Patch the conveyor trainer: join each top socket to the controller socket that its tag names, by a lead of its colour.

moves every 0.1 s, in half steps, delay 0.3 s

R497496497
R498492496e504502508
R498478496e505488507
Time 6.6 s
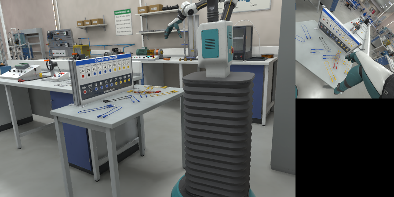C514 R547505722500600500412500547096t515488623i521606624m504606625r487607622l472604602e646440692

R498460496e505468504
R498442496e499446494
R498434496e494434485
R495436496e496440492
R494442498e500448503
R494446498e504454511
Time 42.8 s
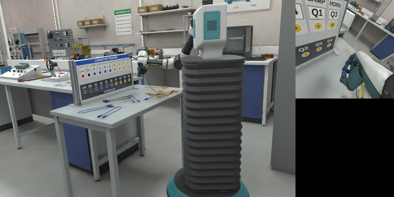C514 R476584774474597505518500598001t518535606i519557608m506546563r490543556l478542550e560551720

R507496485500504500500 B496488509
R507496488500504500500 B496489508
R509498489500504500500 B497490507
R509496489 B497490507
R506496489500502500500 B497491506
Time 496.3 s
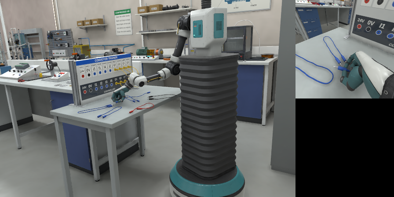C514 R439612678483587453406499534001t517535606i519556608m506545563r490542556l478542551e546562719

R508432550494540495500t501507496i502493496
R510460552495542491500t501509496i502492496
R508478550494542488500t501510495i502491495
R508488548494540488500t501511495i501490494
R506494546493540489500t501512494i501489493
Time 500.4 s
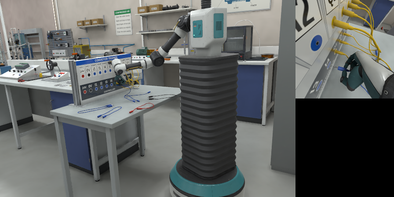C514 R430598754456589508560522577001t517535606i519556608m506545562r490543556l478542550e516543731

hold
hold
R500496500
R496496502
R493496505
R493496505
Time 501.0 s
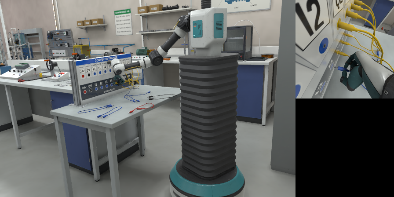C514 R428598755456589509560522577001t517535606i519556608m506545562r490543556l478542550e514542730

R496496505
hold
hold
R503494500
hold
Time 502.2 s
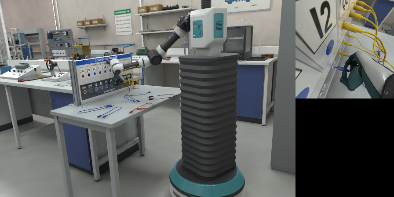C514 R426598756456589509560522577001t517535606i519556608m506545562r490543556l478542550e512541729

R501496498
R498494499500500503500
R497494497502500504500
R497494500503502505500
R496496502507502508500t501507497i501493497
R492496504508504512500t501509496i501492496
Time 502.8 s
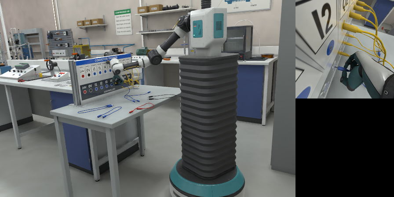C514 R426597756455589509560523577001t517535606i519556608m506545562r490543556l478542550e512540729

R492498504508502512500t502510495i502491495
R492496507505502509500t502511495i502489494
R495496503503502505500t502512494i502488493
hold
Rt503512494i502487492
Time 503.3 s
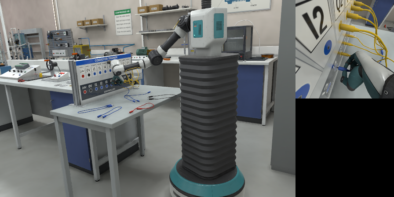C514 R424597756449585514560523577001t517535606i519556608m506545562r490543556l478542550e513541728

hold
hold
Rt503510495i502488493
Rt503506497i502492495
Rt502505498i501493496
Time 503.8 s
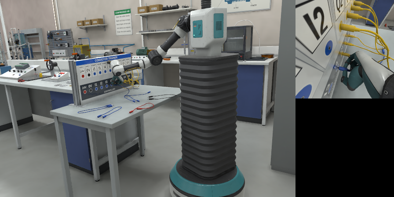C514 R423597757448584515560523576000t516536605i518556609m506545562r490543556l478542550e513541728

R503496503t503509496i502490494m500499501r500500501l501500501
R500496503t503513494i503486492
R497496503t503514493i503486491
R493494505t503515492i503485490
R491494508t504518491i504483488r500500499
R488492508t505520489i504480486m500501499
R485490509t506522486i505478483
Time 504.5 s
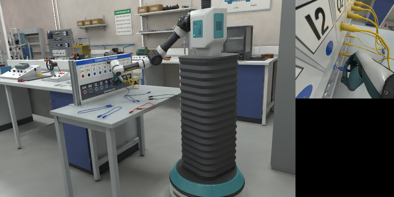C514 R423597757448584515560523576000t515536605i518556609m506544563r490543557l479542551e512541727

R484490510t507524484i506476481
R484492510t508526482i507474478
R485492509
hold
hold
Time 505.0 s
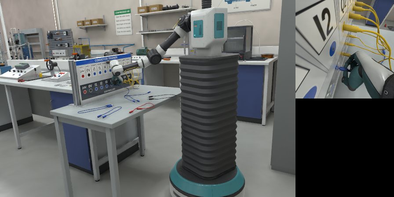C514 R422597758449584515561523576000t514536605i518556609m506545562r490543556l479542551e510539726

hold
R493492505
R499494502
R504494498
R508496496
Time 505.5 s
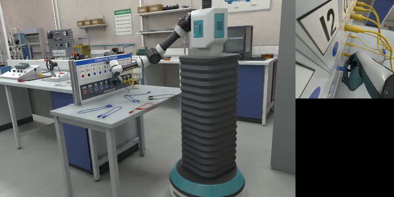C514 R422597758449585515561523576000t513537605i518557609m506545562r490543556l479542551e509538725

R508496496
Rt507527481
Rt507526482i507475479r500501499
Rt506522486i505477483m500500499l500500499
Rt505519488i504480486
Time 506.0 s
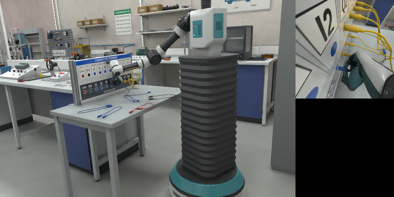C514 R422597758448584515560523576000t515537606i518556609m506545562r490543556l479542551e511540727

Rt505517490i504482488m500500501
Rt504508495i502492493m500499505r500498503l501498502
R503494500t502498500i499503498m500498510r500499505l501497505
R503494500t502494502i499507499m500499508r500497510l501498508
R506490499t501493502i498508499m500500506l500499507
R508488499t501495501m500499503
R510480500t500499499i499502500m500500502
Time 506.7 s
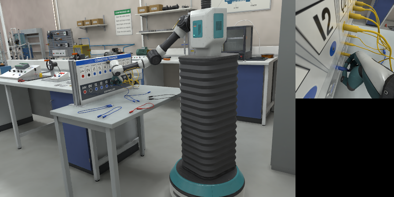C514 R422597758448584515560523576000t517535606i519558608m506544569r490542559l479539554e511540727

R511474499i500499500m500500502
R518470494505500504500
R527470483512504507500i500499500
R545466472522506510500
R570460458528508510500
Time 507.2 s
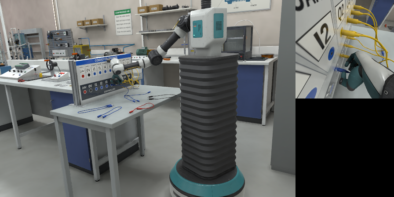C514 R424594758448584515560523576008t518530606i518564608m507543574r490540566l479539559e513541729

R593462452529502505500
R605476449522494495500
R602494456515486484500
R586508469509476476500
R558510482504470475500
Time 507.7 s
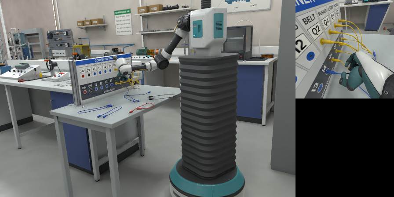C514 R438586750444576532561513578008t517530606i518564608m507543574r490540566l479539559e524550732

R528502494503464477500
R507494501502462478500
R502494504503462477500
R506496505506464477500
R508498506506464477500
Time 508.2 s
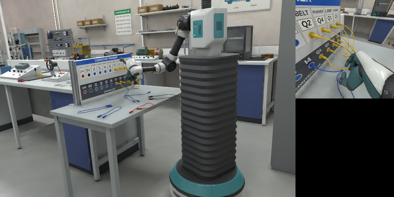C514 R453587745451584525543498590008t517530606i518564608m507543574r490540566l479539559e539557736

R511500509509464476500
R512498510510466475500
R517500508510466475500
R518500507509466473500
R520504504509466473500
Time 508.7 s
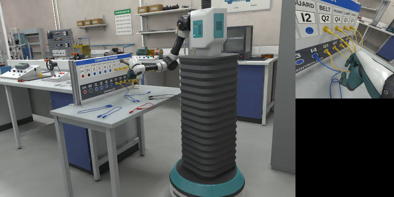C514 R455588747462591516513488598008t517530606i518564608m507543574r490540566l479539559e542555745

R522502502510466472500
R522502502510468472500
R520500501510468472500
R521500499507468472500
R520500498507468472500
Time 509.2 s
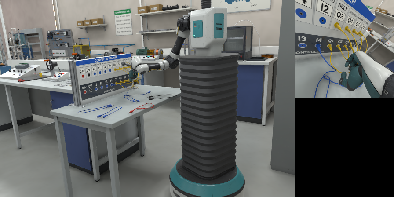C514 R460589748479596516482480596008t517530606i518564608m507543574r490540566l479539559e546553752

R520500498507468472500
R518500499508468471500
R518500499508468471500
R518500499508468471500
R517500498507468472500
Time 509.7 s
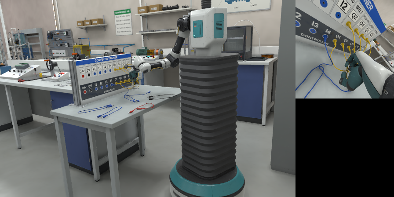C514 R465590749497598519453482587008t517530606i518564608m507543574r490540566l479539559e549551757

R516498500507468472500
R516500500507468472500
R517500501507468469500
R516500500507468469500
R514500501505468471500
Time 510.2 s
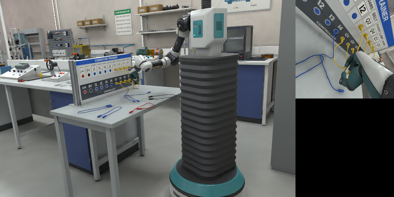C514 R470590749514595527429491570008t517530606i518564608m507543574r490540566l479539559e549548762

R514502501505468471500
R513500503505468471500
R512500504505470471500
R512500504504470470500
R511500506504470470500
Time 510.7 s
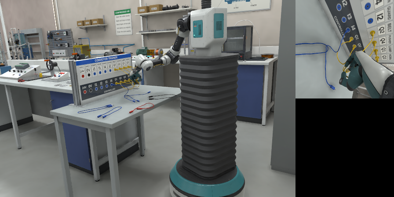C514 R474591751528588537413507548008t517530606i518564608m507544574r490540566l479539559e549545766

R509498505504468470500
R508498506504468470500
R507496508504468470500
R508498509502470468500
R508498509502470468500
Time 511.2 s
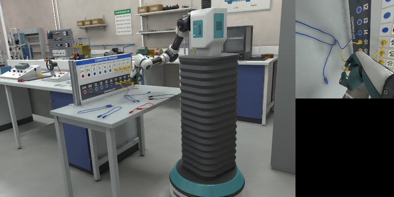C514 R477591753538578549408528526008t517530606i518564608m507544574r490540566l479539559e547541769

R508498509501470470500
R508498509501470470500
R511498509499470469500
R514500508498470468500
R514500508498470468500
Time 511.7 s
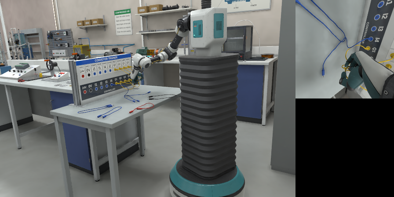C514 R478590756542567561414551504008t517530606i518564608m507544574r490540566l479539559e544537772

R514502508496472466500
R514502508495472468500
R515500507492472468500
R517500508492470468500
R518500509492472468500
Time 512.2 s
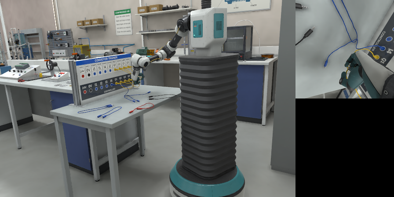C514 R482591759543556571432572484008t517530606i518564608m507544574r490540566l479539559e542534774

R518502509492472468500
R518502509491474467500
R518502509490472468500
R518500509488474467500
R518500509487474469500
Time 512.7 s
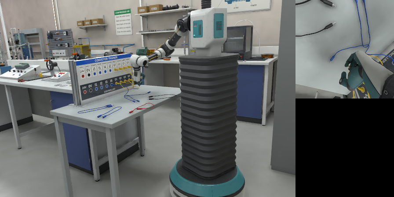C514 R485591762539550577459585466008t517530606i518564608m507544574r490540566l479539559e540529776

R518498509487474469500
R520500511484474469500
R521500512484476469500
R520498514482476468500
R521498515480476468500
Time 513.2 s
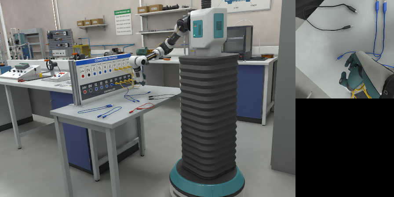C514 R489592765534548581492587451008t517530606i518564608m507544574r490540566l479539559e538526777

R517498511484482475500
hold
R503498500497498495500
hold
R501496498500500500500
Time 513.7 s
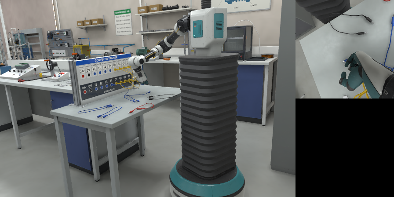C514 R494593768532551580521578441008t517530606i518564608m507544574r490540566l479539559e536522779

hold
hold
hold
hold
R500498497
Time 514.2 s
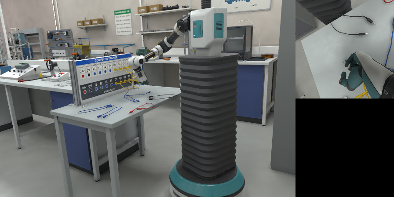C514 R494593768532552579522577441008t517530606i518564608m507544574r490540566l479539559e536522779

hold
R500498497
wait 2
R509498505490492490500
R516498513482486478500
R519498518477482471500
R519498518476484473500
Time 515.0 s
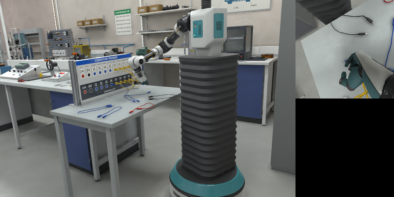C514 R493593768532552579522577441008t517530606i518564608m507544574r490540566l479539559e536523779

R516498515478488477500
R514496511481492482500
R508496506
R503496503495498496500
hold
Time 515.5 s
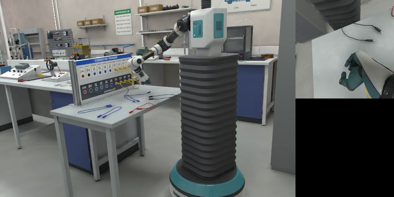C514 R497594772533558574543560433008t517530606i518564608m507544574r490540566l479539559e534520780

hold
hold
B502501501
B509503505
B519505510
B529508516
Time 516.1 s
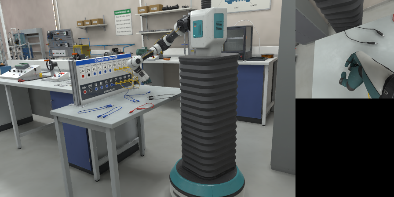C514 R498594773535560572547555431008t517530606i518564608m507544574r490540566l479539559e534519780

B537511520
B544513524
B548514526
B549514527
B548515527
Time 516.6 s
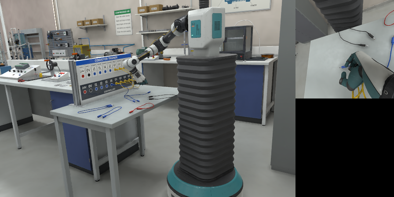C514 R487594760532561573550555433008t517530606i518564608m507544574r490540566l479539559e523520768

B546514526
B540512522
B534510519
B525507514
B516504509
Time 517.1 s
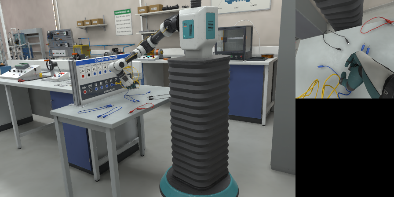C514 R464594728525560576557555438008t517530606i518564608m507544574r490540566l479539559e498519741

B507501504
B506501503
B514501507
B525502512
B534503518
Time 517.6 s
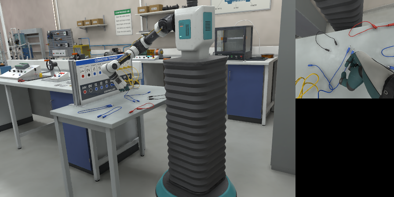C514 R454594713521560577559555441008t517530606i518564608m507544574r490540566l479539559e488518727

B541505521
B546505524
B548505525
B550506526
B547506525
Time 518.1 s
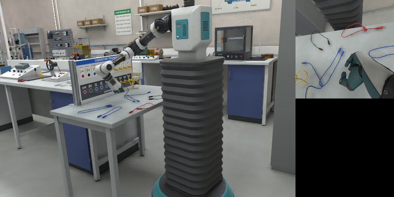C514 R442594697517561578562555443008t517530606i518564608m507544574r490540566l479539559e475520712

B545505523
B539504521
B533503517
B524502513
B515501507
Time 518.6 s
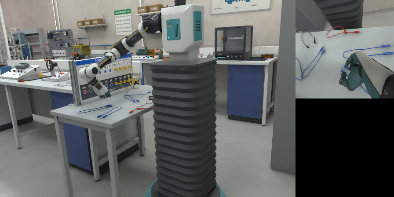C514 R424594669511560579566555449008t517530606i518564608m507544574r490540566l479539559e454519684

hold
hold
hold
hold
hold
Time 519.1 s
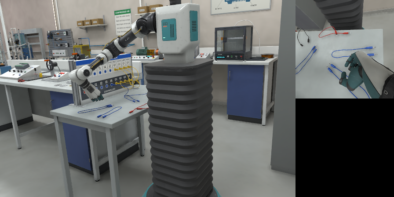C514 R414594651507560579569555452008t517530606i518564608m507544574r490540566l479539559e445518671

hold
R502500507497498495500
R505504519492496488500
R506512533484494482500
R510518542476494478500
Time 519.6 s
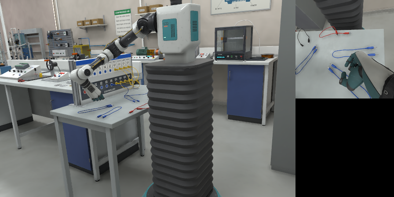C514 R414594652507560579569555452008t517530606i518564608m507544574r490540566l479539559e445519671

R513522544470494476500
R515522543468498476500
R515518535465504477500
R513512528465510480500
R511512524469518485500
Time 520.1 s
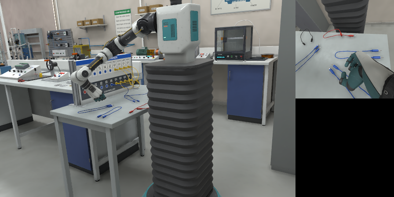C514 R416598659513570570577537449008t517530606i518564608m507544574r490540566l479539559e444515672

R509516520471524492500
R507520516475530496500
R506522512480532499500
R507520508484530500500
R506514505489524501500
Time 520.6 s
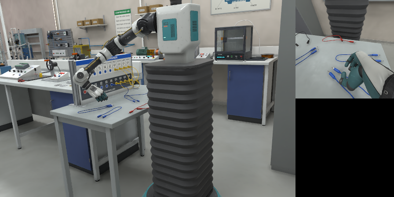C514 R419604665530583547575510435008t517530606i518564608m507544574r490540566l479539559e444514673

R506506502
hold
hold
hold
hold
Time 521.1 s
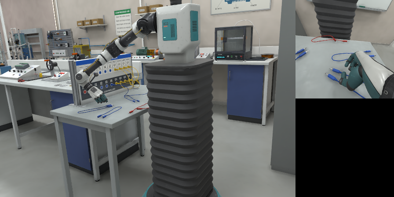C514 R420609667539587529560500420008t517530606i518564608m507544574r490540566l479539559e446518672

hold
R504492498
hold
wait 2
R513498506497502503500
R527502514495502506500
